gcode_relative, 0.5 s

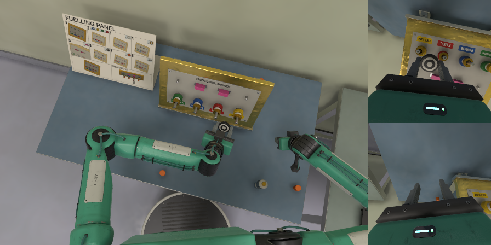R 447 -443 148, 32 -1 -95, 0 100 -1, 51. L 501 -185 222, 71 -41 -56, 44 89 -9, 46. Base. Camera 239 -5 1324, 26 -2 -97, -8 -100 0

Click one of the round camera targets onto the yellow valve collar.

T1 G91 G1 X0.0 Y-0.3 Z-0.1
T2 G91 G1 X30.4 Y-65.9 Z56.8 A-1.6 B-15.2 C7.3 S36.3
